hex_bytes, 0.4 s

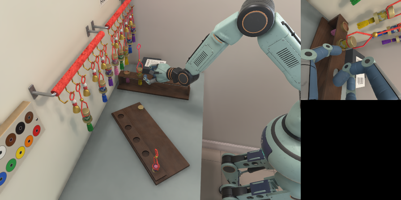R -11 655 900, -71 35 61, 41 -50 76, 38, tips 0 -29 141, -18 -11 95, -27 16 147. Base. Camera 1564, 0 69 72, 100 0 0

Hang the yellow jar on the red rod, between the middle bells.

7F27D37E67837E6762BAD800800800800800800800800800800800800
